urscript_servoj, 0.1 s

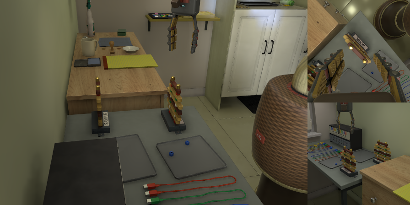R joints 25 -2 28 100 0 54 102, 476 -202 1099, -1 1 -100, -80 60 1, 70. Torso joints 252. Base. Camera 735 781 1384, -14 -88 -46, -99 14 3
servoj([0.4310, -0.0278, 0.4873, 1.7432, 0.0056, 0.9462, 1.7766])
rq_move(119)
set_torso([0.252])
set_base([0.000, 0.000, 0.0000])

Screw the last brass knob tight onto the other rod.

halt
